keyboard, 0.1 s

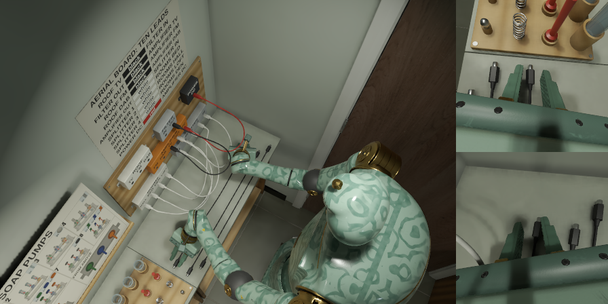R 39 1555 739, 8 71 70, 99 -1 -11, 28. L -223 1554 258, -43 71 -56, -80 -1 60, 28. Base. Camera 1593, -2 91 42, 100 2 0

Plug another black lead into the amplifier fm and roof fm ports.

R> d1 f5 L> a1 f4 s1
